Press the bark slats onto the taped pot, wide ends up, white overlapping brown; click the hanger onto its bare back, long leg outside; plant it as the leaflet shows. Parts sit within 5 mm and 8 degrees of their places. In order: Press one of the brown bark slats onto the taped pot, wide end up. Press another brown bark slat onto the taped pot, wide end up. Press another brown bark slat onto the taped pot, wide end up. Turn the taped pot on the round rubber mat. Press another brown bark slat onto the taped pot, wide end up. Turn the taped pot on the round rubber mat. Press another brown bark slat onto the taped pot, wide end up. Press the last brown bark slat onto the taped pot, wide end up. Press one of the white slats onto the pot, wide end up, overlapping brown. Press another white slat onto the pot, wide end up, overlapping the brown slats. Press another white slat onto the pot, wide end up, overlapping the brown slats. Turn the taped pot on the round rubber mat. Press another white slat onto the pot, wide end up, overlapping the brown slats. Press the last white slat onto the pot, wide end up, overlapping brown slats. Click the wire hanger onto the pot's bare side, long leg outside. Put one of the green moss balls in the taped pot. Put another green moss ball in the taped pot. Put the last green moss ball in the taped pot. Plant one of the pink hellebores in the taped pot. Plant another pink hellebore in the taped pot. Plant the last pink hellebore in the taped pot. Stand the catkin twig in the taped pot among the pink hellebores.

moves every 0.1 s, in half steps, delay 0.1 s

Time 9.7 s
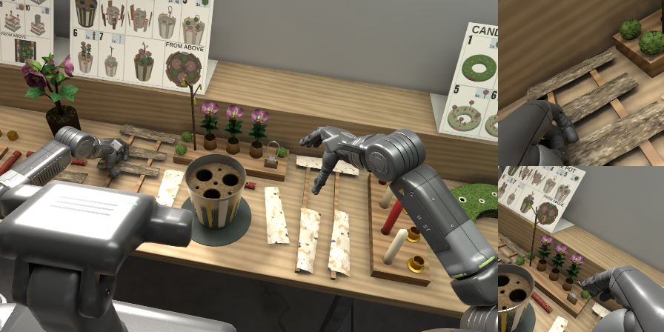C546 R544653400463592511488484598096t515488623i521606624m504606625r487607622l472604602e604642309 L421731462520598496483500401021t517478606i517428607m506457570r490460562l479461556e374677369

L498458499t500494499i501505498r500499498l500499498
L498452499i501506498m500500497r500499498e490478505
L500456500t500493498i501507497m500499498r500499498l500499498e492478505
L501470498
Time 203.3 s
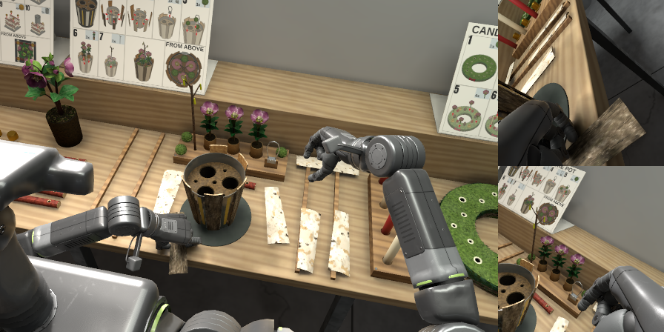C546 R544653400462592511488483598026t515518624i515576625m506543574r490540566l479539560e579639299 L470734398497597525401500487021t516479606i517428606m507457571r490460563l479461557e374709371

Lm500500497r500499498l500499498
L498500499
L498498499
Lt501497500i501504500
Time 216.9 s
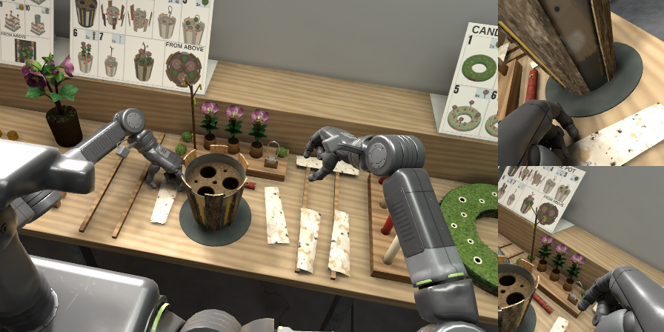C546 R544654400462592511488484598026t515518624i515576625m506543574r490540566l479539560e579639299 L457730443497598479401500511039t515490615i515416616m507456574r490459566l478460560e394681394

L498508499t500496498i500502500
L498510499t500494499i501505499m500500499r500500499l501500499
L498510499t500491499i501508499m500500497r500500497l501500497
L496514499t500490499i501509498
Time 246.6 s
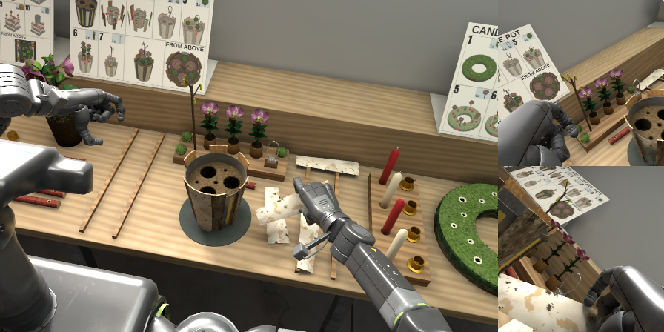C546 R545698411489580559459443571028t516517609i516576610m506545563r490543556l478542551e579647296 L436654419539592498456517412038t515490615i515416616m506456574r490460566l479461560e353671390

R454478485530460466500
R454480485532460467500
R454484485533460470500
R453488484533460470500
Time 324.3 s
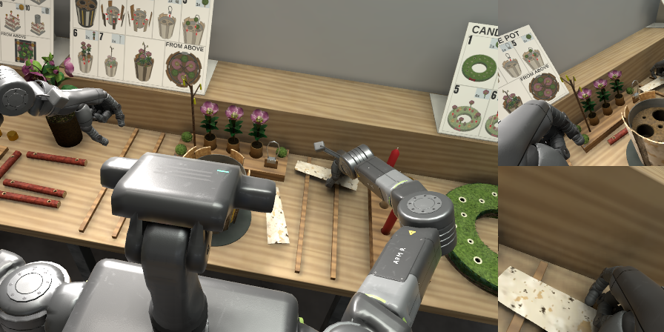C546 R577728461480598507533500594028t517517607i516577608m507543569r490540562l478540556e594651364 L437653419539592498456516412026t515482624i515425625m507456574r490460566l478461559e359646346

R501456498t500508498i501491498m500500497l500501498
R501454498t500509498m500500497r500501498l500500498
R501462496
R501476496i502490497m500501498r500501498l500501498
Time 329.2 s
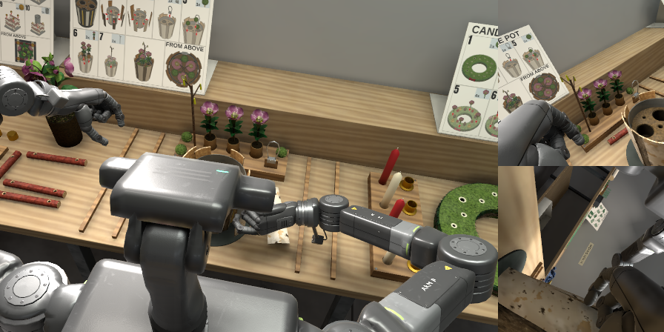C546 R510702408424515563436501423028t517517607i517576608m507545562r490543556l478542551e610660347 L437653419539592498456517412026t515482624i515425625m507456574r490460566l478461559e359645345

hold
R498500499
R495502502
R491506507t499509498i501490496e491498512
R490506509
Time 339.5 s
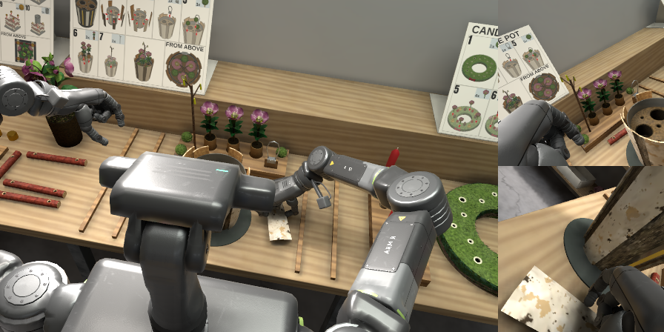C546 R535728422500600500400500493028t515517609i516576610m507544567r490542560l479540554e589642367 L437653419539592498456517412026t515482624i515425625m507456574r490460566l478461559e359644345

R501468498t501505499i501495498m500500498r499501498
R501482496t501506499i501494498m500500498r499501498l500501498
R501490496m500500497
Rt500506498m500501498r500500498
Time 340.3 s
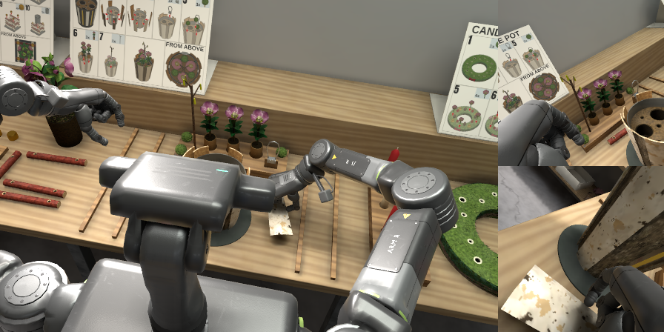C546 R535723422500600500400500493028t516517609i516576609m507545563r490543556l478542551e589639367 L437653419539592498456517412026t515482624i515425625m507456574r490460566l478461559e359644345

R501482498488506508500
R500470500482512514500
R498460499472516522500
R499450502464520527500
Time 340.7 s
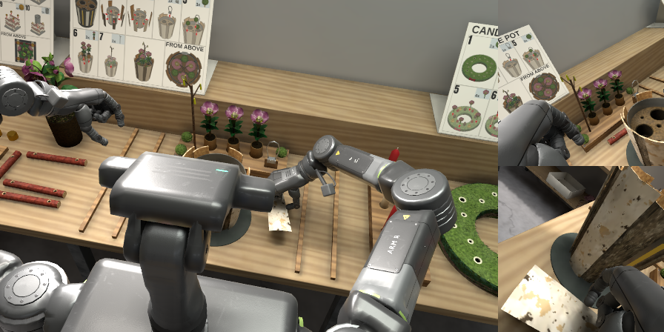C546 R534719422493599491400493499028t516517609i516576609m507545563r490543556l478542551e589640367 L437653418539592498456517412026t515482624i515425625m507456574r490460566l478461559e359644345

R500448500460522527500
R499444502457526529500
R499446502457528529500
R501450503458530527500
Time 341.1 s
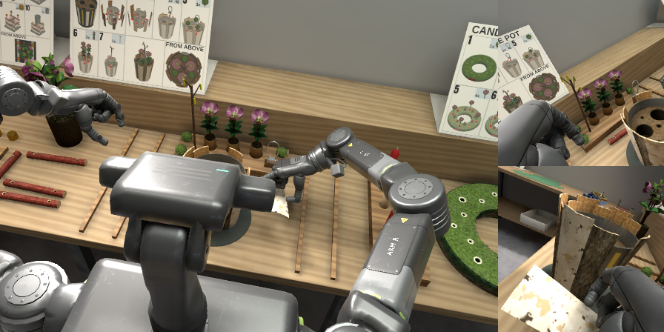C546 R532708422470589467405476520028t516517609i516576609m507545563r490543556l478542551e589644367 L437653419539592498456517412026t515482624i515425625m507456574r490460566l478461559e359644345

R502454505458530525500
R502460507458532525500
R500466511458532525500
R496478511458532525500
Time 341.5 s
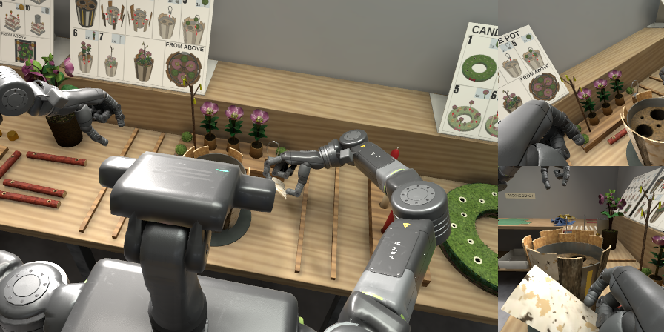C546 R531698423447570452417470548028t516517609i516576609m507545563r490543556l478542551e591647366 L437653418539592498456517412026t515482624i515425625m507456574r490460566l478461559e359644345

R493484512460532526500
R489494513460532526500e509520493
R485498516460532526500e509526493
R480504514458530527500e507532492
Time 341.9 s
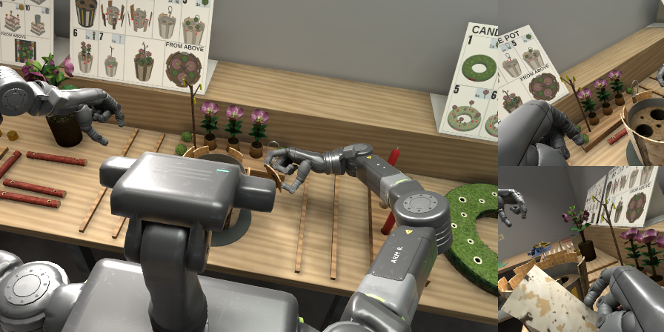C546 R529695426426544450436475572028t516517609i516576609m507545563r490543556l478542551e593652364 L437653418539592498456516412026t515482624i515425625m507456574r490460566l478461559e359644345

R478508513457528529500
R477510515459528529500
R476516512460526527500
R473518509465522523500
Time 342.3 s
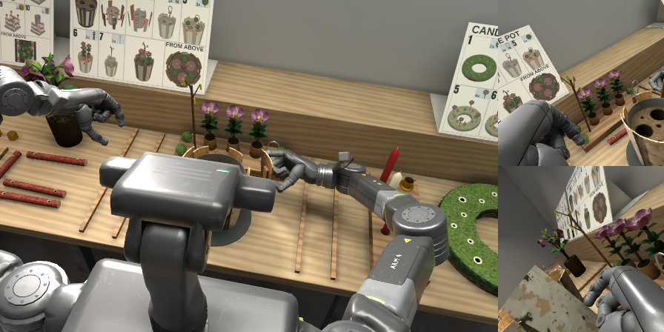C546 R523696430411514457456488589028t516517609i516576609m507545563r490543556l478542551e594659363 L437653419539592498456517412026t515482624i515425625m507456574r490460566l478461559e359644345

R471520504471518519500
R471520498480512514500
R474520494488508508500
R479516492
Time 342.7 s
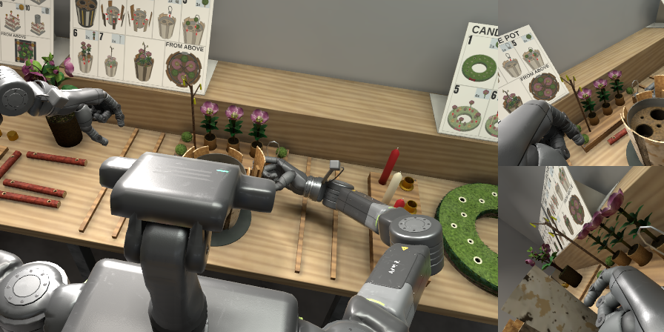C546 R517699431406495466466501594028t516517609i516576609m507545563r490543556l478542551e594665361 L437653419539592498456517412026t515482624i515425625m507456574r490460566l478461559e359644345

R488510493
R496504494500500500500
hold
hold
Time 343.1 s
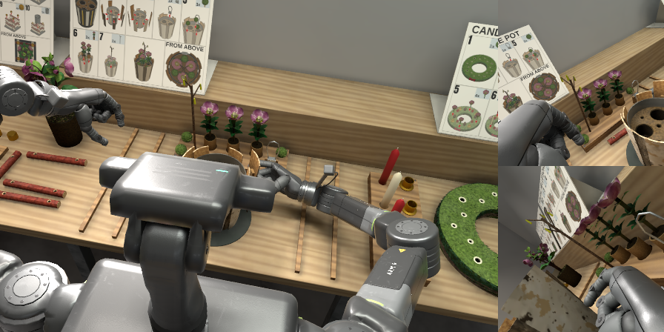C546 R515702430406494467467502594028t516517609i516576609m507545563r490543556l478542551e593668361 L437653419539592498456517412026t515482624i515425625m507456574r490460566l478461559e359644345

R498498499500498500500
R493500502500496500500
R484504502501494498500
R480506501501492498500
R481504499
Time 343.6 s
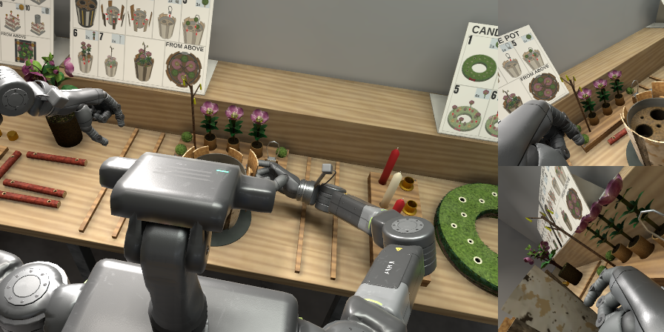C546 R513702431406495465465502594028t516517609i516576609m507545563r490543556l478542551e591668363 L437653418539592498456517412026t515482624i515425625m507456574r490460566l478461559e359644345

R482502495502494501500
R487500495
R489500494
R493498495
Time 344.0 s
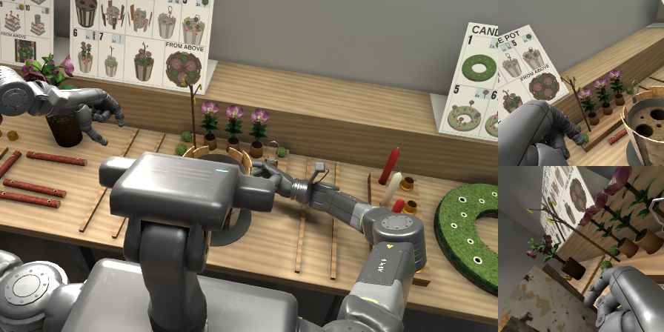C546 R509703430408495461461501592028t516517609i516576609m507545563r490543556l478542551e587669364 L437653418539592498456516412026t515482624i515425625m507456574r490460566l478461559e359644345

R494498493
R494498493499500502500
R496500494498500506500
R497500497497500507500
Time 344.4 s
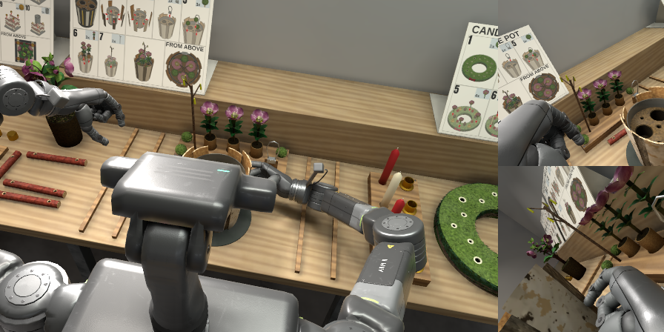C546 R509703430408495462462501592029t516517608i516576609m507545563r490543556l478542551e587669364 L437653419539592498456517412026t515482624i515425625m507456574r490460566l478461559e359644345

R497498497497500507500
R497498497498500506500
hold
Rt499506499m500500499
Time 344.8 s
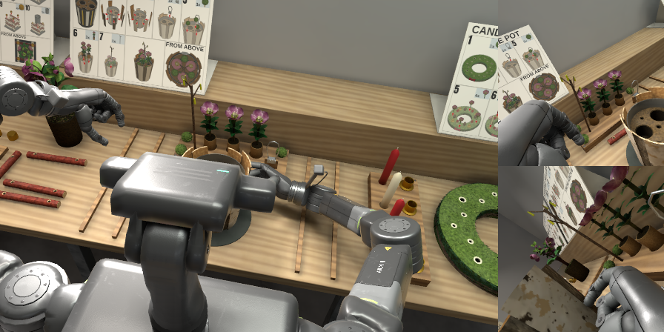C546 R508703430408490462462501592029t516517608i516576609m507545563r490543556l478542551e586671364 L437653418539592498456517412026t515482624i515425625m507456574r490460566l478461559e359644345

hold
hold
hold
hold
hold
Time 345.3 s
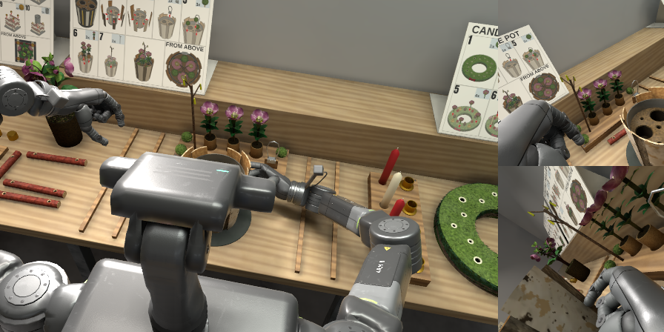C546 R508703430408490462462501592029t515517608i516576609m507545562r490543556l478542551e586671364 L437653418539592498456517412026t515482624i515425625m507456574r490460566l478461559e359644345

hold
R501498496
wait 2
Rt500505499i501495499
Rt500503499i501497499
R503496499t500500499i500500499
R504494500
R504492500
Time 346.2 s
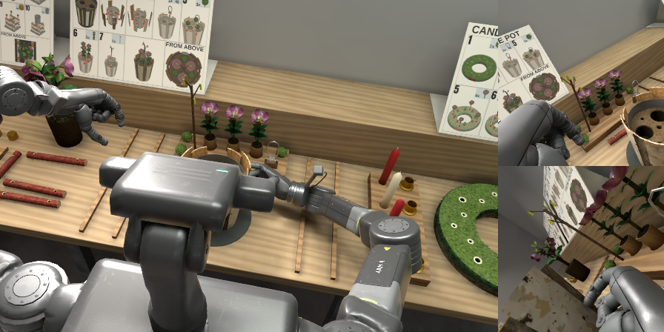C546 R508703430408490462462501592029t515517608i516576609m507545562r490543556l478542551e586671364 L437653419539592498456517412026t515482624i515425625m507456574r490460566l478461559e359644345

R504490500t500501500
R503490499i500499500
hold
Rt501502500
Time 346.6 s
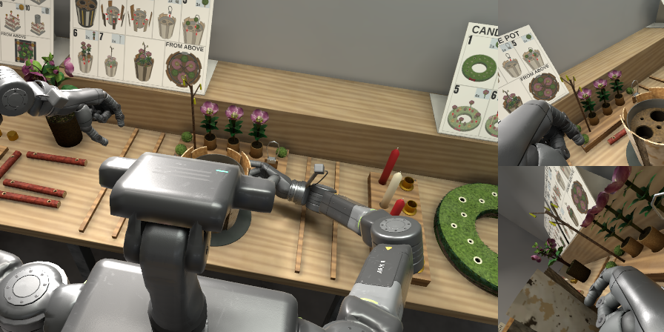C546 R508702430408490462462501592029t515516608i516576608m507545562r490543556l478542551e587671364 L437653418539592498456517412026t515482624i515425625m507456574r490460566l478461559e359644345

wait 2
Rt500499506i499503507
R503498497t500498506i500503508
Ri500504507
Rt498498503i500501502
Rt500498502
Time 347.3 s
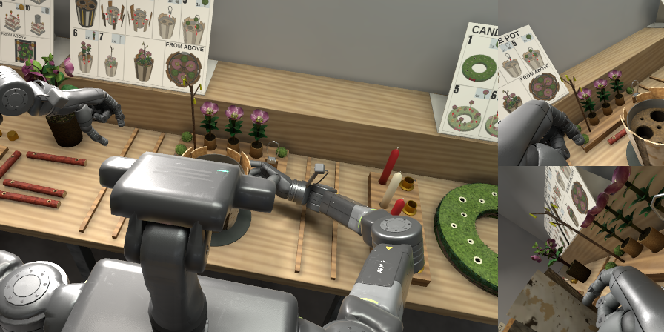C546 R508702430408490462462501592034t514514615i515580616m507545562r490543556l478542551e587671364 L437653419539592498456517412026t515482624i515425625m507456574r490460566l478461559e359644345

R503498499t499499501i500499499
hold
R504498500t500500499
R509498499
R513498501i500502500m500499503r500499502l500499501
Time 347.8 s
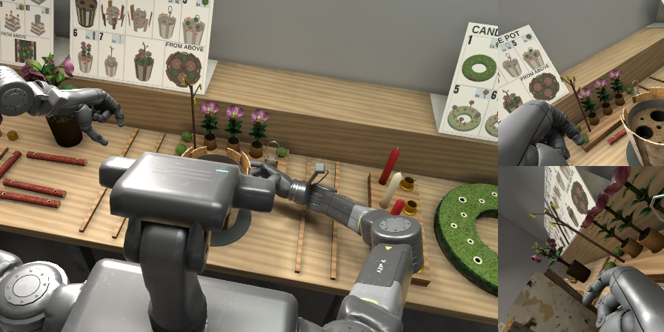C546 R509702430408490462461501592034t514513615i516579616m507545562r490543556l478542551e587671364 L437653419539592498456517412026t515482624i515425625m507456574r490460566l478461559e359644345

R518496505t501498500i500503500m500498507r500499504l501497503
R523494507t501498500m500499508r500497505l501498505
R531490510m500499507r500499506l501499503
R538488512i499501500m500500505l500500502
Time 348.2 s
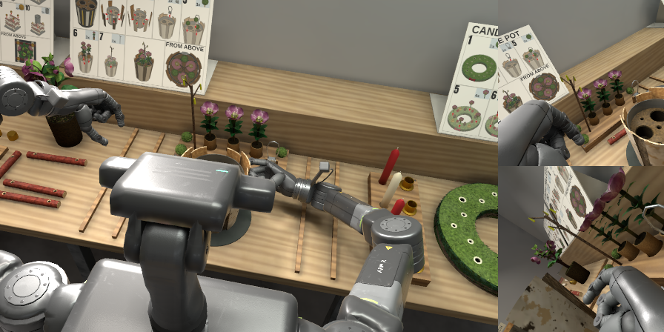C546 R512701432408490462462501592036t515511615i516582615m507543569r490540561l479539555e587670364 L437653418539592498456517412026t515482624i515425625m507456574r490460566l478461559e359644345

R536488512t500499500r500501503l500500502
R529490509m500500502r500500502
R519492505i500501500r500500502
R510494502l501500502
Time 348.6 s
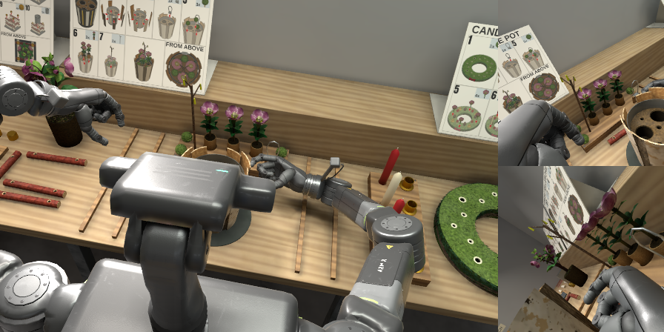C546 R519700434408490462462501592037t515510615i515583615m507543573r490540565l478539557e587670364 L437653419539592498456517412026t515482624i515425625m507456574r490460566l478461559e359644345

Rr500500501
hold
Rl500500501
hold
Rt500498502i501503503m499500505
Rt501492507i503510508m499502521
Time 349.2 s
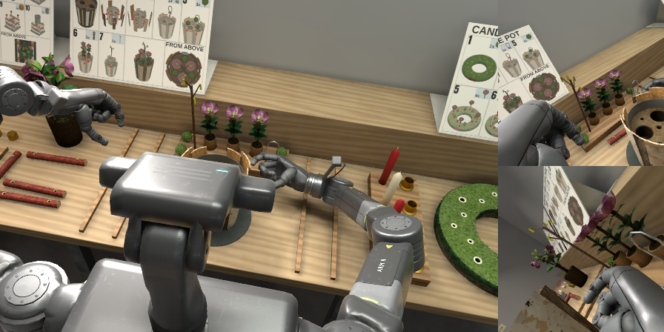C546 R519699435408490462462501592038t515510615i515584616m507543574r490540566l479539559e587669365 L437653419539592498456517412026t515482624i515425625m507456574r490460566l478461559e359644345

Rt501485509i505517509m498523543
Rt496482506i505515506m500555545
Rt500487502i506511501m501554529
Rt501492500m502538510
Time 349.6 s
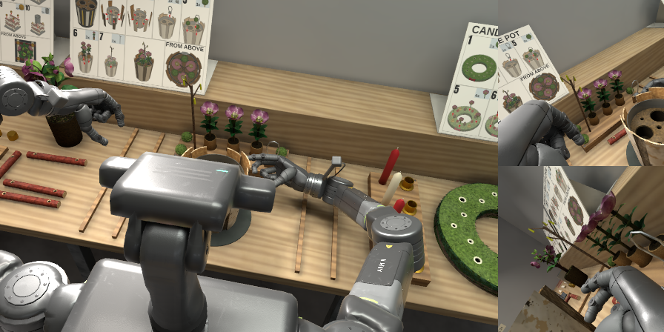C546 R519699435408490462462501592082t514493624i520603625m505577623r490540566l479539559e587669365 L437653419539592498456517412026t515482624i515425625m507456574r490460566l478461559e359644345

Rt502496499m501519500
hold
hold
R500486504503506499500t500504501i500494501m500498499
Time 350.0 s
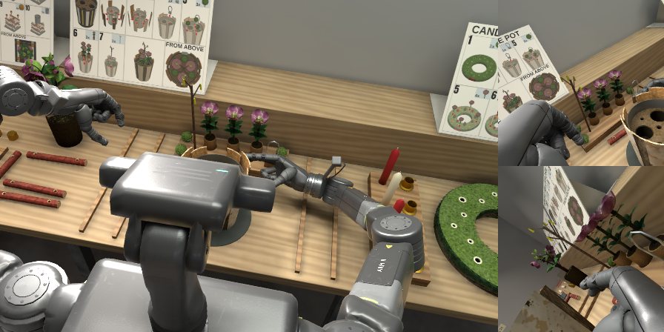C546 R519699435408490462462501592096t515488623i523606624m506606626r490540566l479539559e587669365 L437653419539592498456517412026t515482624i515425625m507456574r490460566l478461559e359644345

R498474512507512494500t500510502i500489501m500491500
R497454525512522490500t500515502i500486501m500488500e531460492
R495440535518532486500t500514501i501488500m500487500
R496430545522540481500t500511500i501489500m500488500
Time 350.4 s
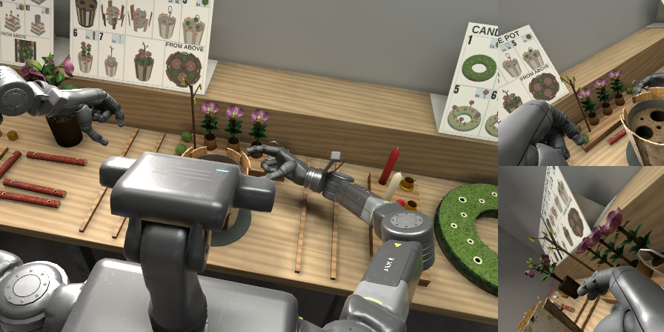C546 R518694439404496472472497596080t515499625i523593626m506596625r490540566l479539559e590666364 L437653419539592498456517412026t515482624i515425625m507456574r490460566l478461559e359645345

R499430549524544475500t500509499i500489500m500488500
R505436549526544471500t500510500i500488500m500488500
R510446547526544471500t500511500i500488500m500488500
R518462543523542468500t500511500i500488500m500488500
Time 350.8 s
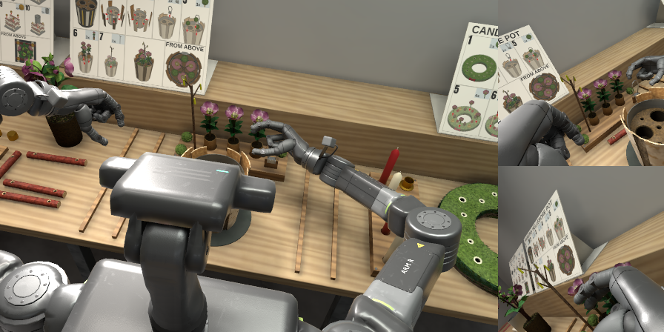C546 R518681450401516502499482598053t515512625i524578626m506581625r490540566l479539559e598658360 L437653418539592498456517412026t515482624i515425625m507456574r490460566l478461559e359645345

R526478538520540465500t500509500i500494500m500489500
R536494535518538460500t500509500i500495500m500495500
R539510528511534455500t500503500m500496500
R538520523503530454500t500504500
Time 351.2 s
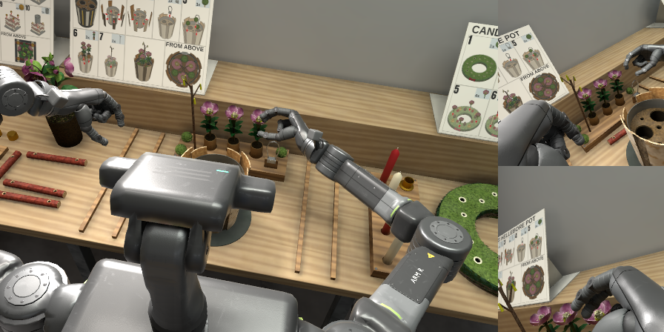C546 R524679460413538531518467592031t515523625i524569626m506570625r490540566l479539559e601661356 L437653418539592498456517412026t515482624i515425625m507456574r490460566l478461559e359645345

R533522519494526453500t500501500i500498500m500498500r500500499l500500499
R526524516485520449500t500502500i500500499r500500501l501500500
R519522512479516449500i500501500
R512518509471514453500i500501500r500500501l500500501
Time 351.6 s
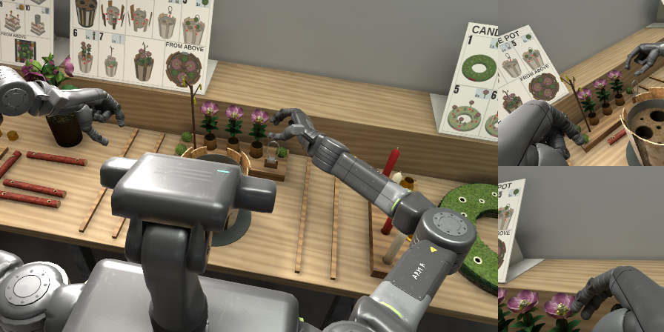C546 R531685464437566540521465591028t515525625i524567625m506568625r490540566l479539559e601656358 L437653418539592498456516412026t515482624i515425625m507456574r490460566l478461559e359645345

R504516506467510453500
R500506504462508453500
R497504501461506457500
R494500500463502462500m500501500
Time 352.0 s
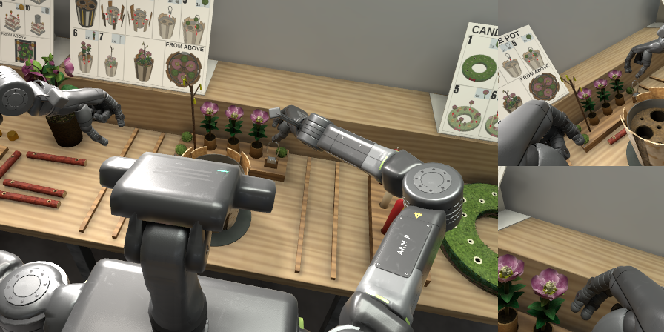C546 R532689465465590525519480596028t515525625i524568625m506568625r490540567l478539560e591634365 L437653419539592498456516412026t515482624i515425625m507456574r490460566l478461559e359645345

R494500500465500468500
R496500499472500477500
R496498499482500485500
R499498497
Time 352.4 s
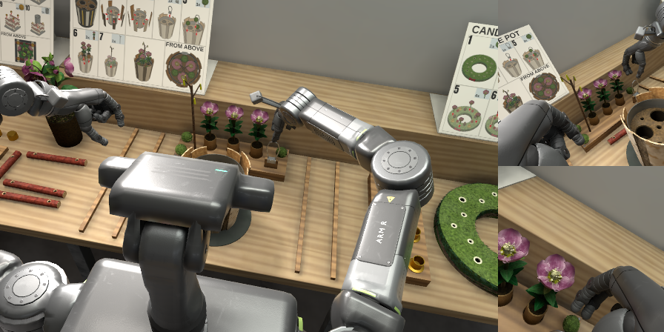C546 R532690465484599504517498598028t515525625i524568625m506569625r490540567l478539560e577628371 L437653419539592498456516412026t515482624i515425625m507456574r490460566l478461559e359645345

R499496497497498497500
R501498496
R501498496500500500500
hold
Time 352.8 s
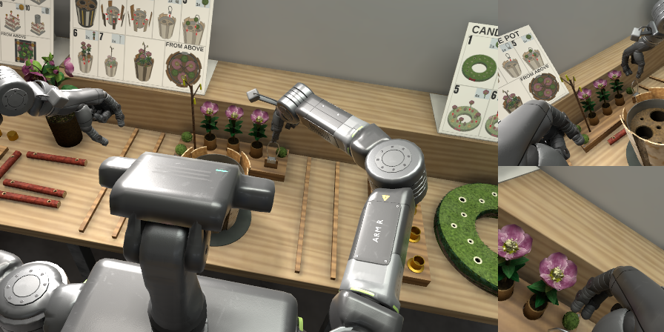C546 R532690465486599502516501599028t515525625i524568625m506569625r490540567l478539560e575628372 L437653418539592498456517412026t515482624i515425625m507456574r490460566l478461559e359645345

hold
R501506498t500501500i500499500m500499500
R501518498
R501536498502500501500
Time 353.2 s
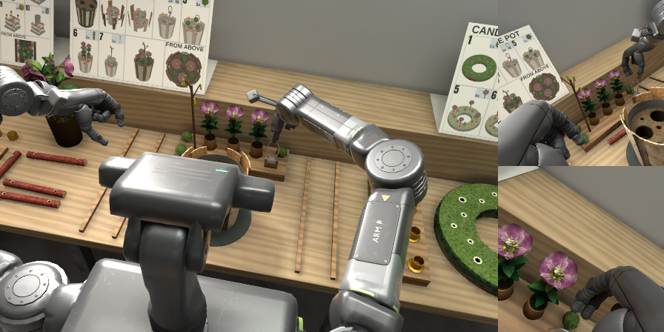C546 R532691465486599502517500599027t515526625i524568625m506568625r490540567l478539560e575628372 L437653418539592498456517412026t515482624i515425625m507456574r490460566l478461559e359645345

R501550498e497518503
R503564497
R501566498502500501500t500501500
R501562498i500499500m500499500
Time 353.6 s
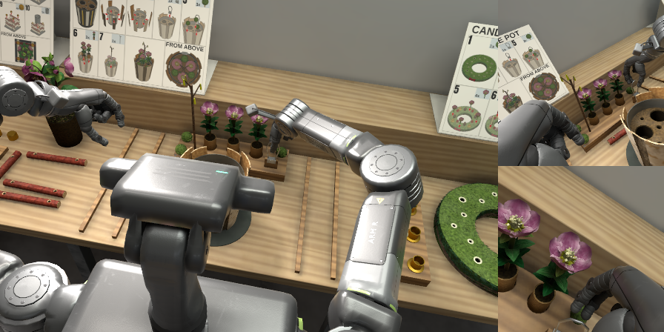C546 R532702465486599503517500599026t515526625i524567625m506568625r490540567l478539560e574632373 L437653419539592498456517412026t515482624i515425625m507456574r490460566l478461559e359645345

R501556496
R503542497m500499500
R503530499
R501516498
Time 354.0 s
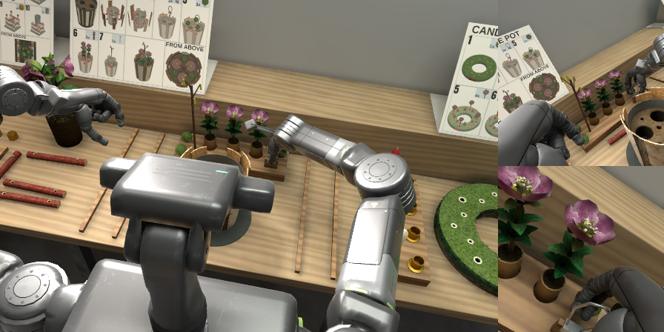C546 R532713465486599503517499599024t515527625i524566625m506567625r490540567l478539560e574639375 L437653419539592498456517412026t515482624i515425625m507456574r490460566l478461559e359645345

R501510498
hold
hold
hold
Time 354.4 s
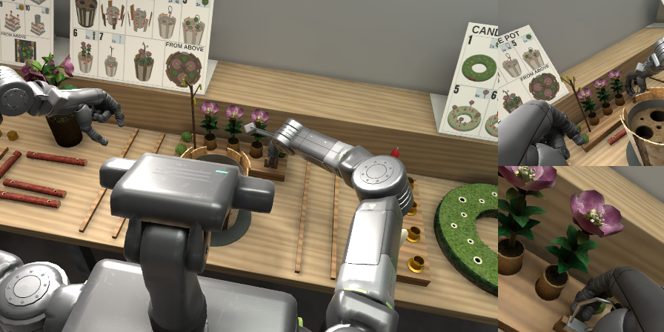C546 R531715465486599503517499599024t515527625i524566625m506567625r490540567l478539560e573641375 L437653418539592498456517412026t515482624i515425625m507456574r490460566l478461559e359645345

Rt500506500i500495500m500495500
hold
Ri500495500m500495500
Rt499505500i500495500m500495500
Rt499505500i500495500m500495500
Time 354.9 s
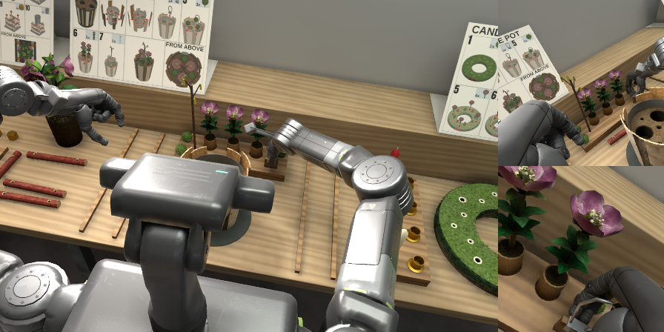C546 R531715465486599503517499599014t516533625i524561625m506562625r490540567l478539560e573641375 L437653418539592498456517412026t515482624i515425625m507456574r490460566l478461559e359645345

Rt500505500i500494500m500495500
Rt500503499i499498499m500499499
Rt501509497i499497498m500497498r500500498l501500498
Rt501514495i498495498m500495497r500500497l501500497
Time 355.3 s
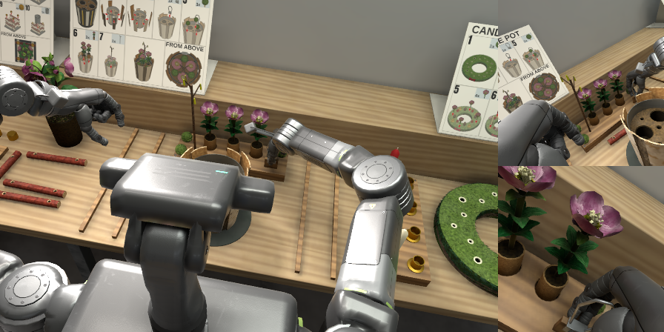C546 R531715465486599503517499599010t515534625i524559626m506559626r490540567l478539560e573641375 L437653418539592498456517412026t515482624i515425625m507456574r490460566l478461559e359645345

Rt502516495i499493498m500493497
R503496497i499492498r500500497l501500497
R503492497r500500497
R501484498m499492497l501500497
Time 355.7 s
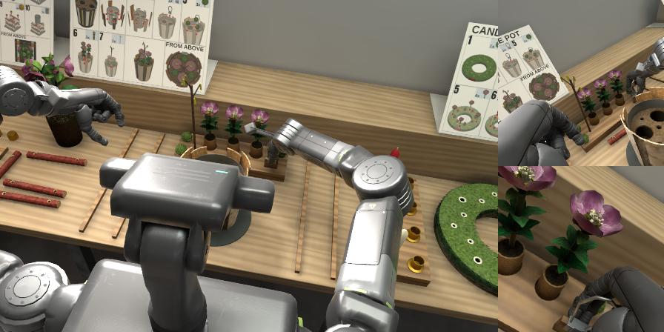C546 R532715465486599503517499599008t515536625i524559626m507559625r490540563l479539556e573641375 L437653418539592498456517412026t515482624i515425625m507456574r490460566l478461559e359645345

R501474498i498492497r500500497e498484499
R501466498e499476497
R503456497r500500497l500500498
R501458496
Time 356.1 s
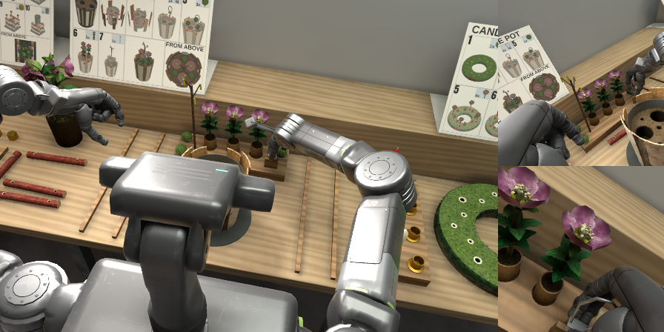C546 R531710465486599504517499599008t515536625i523558626m506558625r490540560l480539554e573637374 L437653418539592498456517412026t515482624i515425625m507456574r490460566l478461559e359645345

R503460499
R501478496m500494497r500501498l500501499
hold
R501496498
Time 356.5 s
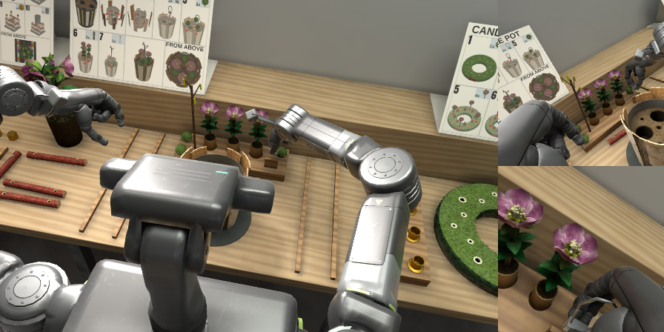C546 R532704465486599503517499599008t515536625i523558626m506558625r491540558l479540552e574634374 L437653418539592498456517412026t515482624i515425625m507456574r490460566l478461559e359645346

Rt501515495r499501499l500501499
hold
R501496496
R501486487501502503500m499493497r500502499l500501500
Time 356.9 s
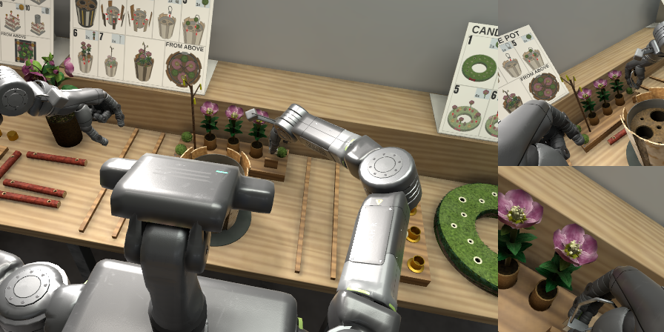C546 R531704465486599503517499599008t515536625i523558626m507559625r490541556l478541551e574634374 L437653419539592498456517412026t515482624i515425625m507456574r490460566l478461559e359645346

R498474476503504508500
R494454459504508512500
R486438446504508517500e539448470
R472422440506504519500
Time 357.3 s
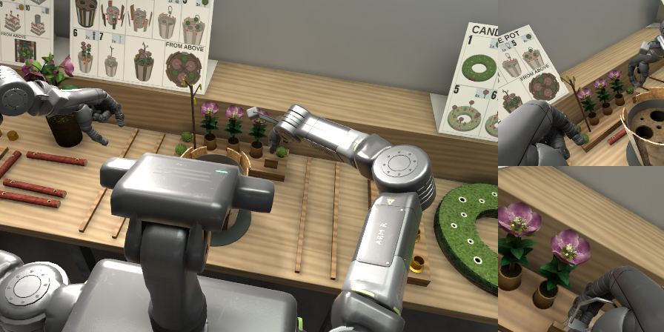C546 R530698459480598506521498598008t515536625i523558626m506559625r490543556l478542551e579630371 L437653419539592498456517412026t515482624i515425625m507456574r490460566l478461559e359645346

R457418443506496517500
R437424457505488510500
R420430469503482503500
R402446476498480493500e446464514
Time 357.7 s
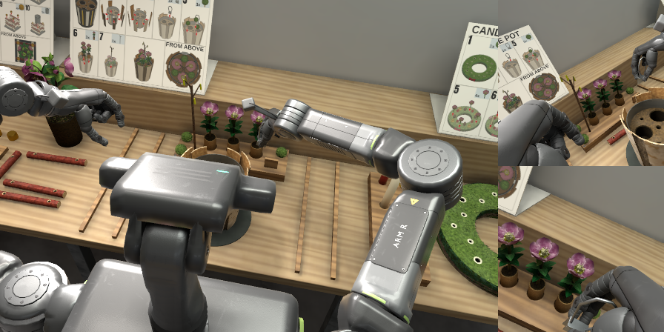C546 R520682450471595509517496598008t515536625i523558626m506559625r490543556l478542551e584621365 L437653418539592498456517412026t515482624i515425625m507456574r490460566l478461559e359644345

R395460477495482485500e423466522
R398478476492486482500e413474525
R413494475489492483500e417484522
R442512478492496486500
